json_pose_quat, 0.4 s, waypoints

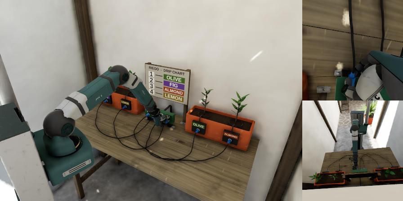R 762 99 55, 92 -16 -37, -29 38 -88, 2, tips 23 33 108, 18 56 110, 7 45 62. Base. Camera -103 -739 847, 58 67 -46, 75 -66 -1
{"arm": {"position": [0.762, 0.099, 0.055], "rotation": [0.427, -0.423, 0.712, -0.363], "gripper": 0.002, "thumb": [0.023, 0.033, 0.108], "index": [0.018, 0.056, 0.110], "middle": [0.007, 0.045, 0.062]}, "base": [0.000, 0.000, 0.000]}

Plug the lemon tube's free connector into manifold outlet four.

{"arm": {"position": [0.769, 0.101, 0.058], "rotation": [0.431, -0.421, 0.711, -0.363], "gripper": 0.000, "thumb": [0.021, 0.056, 0.092], "index": [0.024, 0.032, 0.092], "middle": [0.007, 0.046, 0.062]}, "base": [-0.001, 0.000, 0.000]}
